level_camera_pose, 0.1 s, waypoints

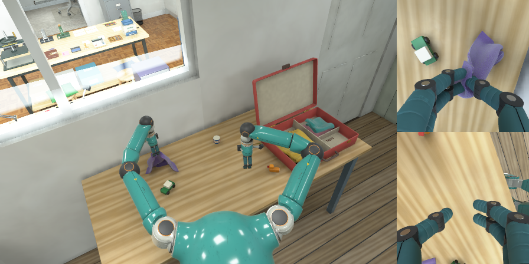R 155 1109 961, 0 100 0, 6 0 -100, 29, tips 0 -24 145, 12 23 147, -12 22 146. L -354 1137 1099, 0 100 0, -49 0 87, 0, tips 0 13 145, 12 -3 147, -12 -3 146. Base. Camera 1334, -6 67 74, 100 9 0
R539777490500600500506500400029t500500500i500500500m500500500 L411784525500600500451500587000t500500500i500500500m500500500 B500500500

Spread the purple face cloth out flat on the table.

R539777490500600501506501400029 L417769526499600500452500587000t500470482i500525485m500522486
